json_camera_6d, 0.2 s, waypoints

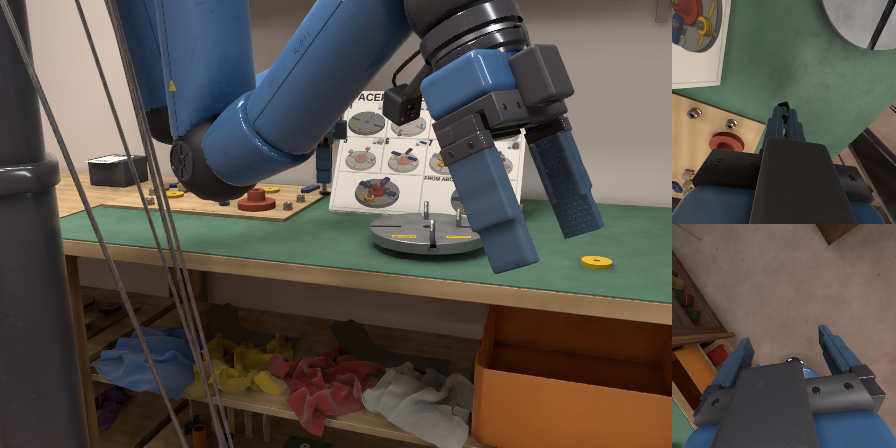R 142 6 409, 34 94 -7, -68 20 -70, 94. L -24 -97 1250, 0 96 27, -12 26 -96, 8. Base. Camera 337, -1 -97 -26
{"right": {"position": [0.142, 0.006, 0.409], "rotation": [0.646, -0.289, -0.706, -0.682, 0.196, -0.705], "gripper": 0.094}, "left": {"position": [-0.024, -0.097, 1.250], "rotation": [0.993, 0.028, -0.114, -0.117, 0.264, -0.957], "gripper": 0.008}, "base": [0.000, 0.000, 0.000]}

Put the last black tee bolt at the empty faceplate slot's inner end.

{"right": {"position": [0.142, 0.006, 0.409], "rotation": [0.647, -0.288, -0.706, -0.682, 0.197, -0.705], "gripper": 0.094}, "left": {"position": [0.008, -0.078, 1.195], "rotation": [0.941, 0.077, -0.329, -0.338, 0.248, -0.908], "gripper": 0.000}, "base": [0.000, 0.000, 0.000]}
